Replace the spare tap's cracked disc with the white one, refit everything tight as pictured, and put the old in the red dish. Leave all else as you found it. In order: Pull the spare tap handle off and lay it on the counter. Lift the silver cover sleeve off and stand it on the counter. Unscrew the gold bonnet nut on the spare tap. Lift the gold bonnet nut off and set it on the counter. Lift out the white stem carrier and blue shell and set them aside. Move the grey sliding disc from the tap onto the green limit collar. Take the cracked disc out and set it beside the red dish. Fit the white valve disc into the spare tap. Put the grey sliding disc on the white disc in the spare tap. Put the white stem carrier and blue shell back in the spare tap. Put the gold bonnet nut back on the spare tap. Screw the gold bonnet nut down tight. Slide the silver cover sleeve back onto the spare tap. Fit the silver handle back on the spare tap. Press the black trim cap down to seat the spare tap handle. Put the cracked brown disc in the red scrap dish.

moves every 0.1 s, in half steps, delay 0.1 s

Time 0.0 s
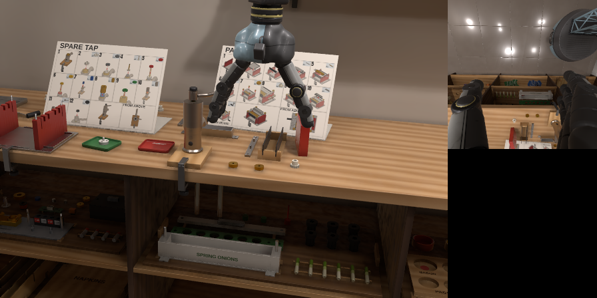C520 R522571504500600501403500523153t500408676i530590678m500590678r470590678e445421473

hold
Ri500503499r500503499
Ri500513494r500513494
Ri500520490r500520490
Ri500528483r500528483
Ri500522485r500522485
Ri500512491r500512491
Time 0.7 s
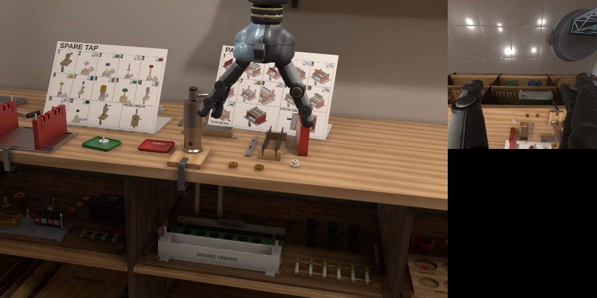C520 R522571504500600500403500523153t500408676i530610668m500590678r470610668e445421473

Ri500506495r500506495
hold
hold
Ri500502498r500502498
R500500500500498500500
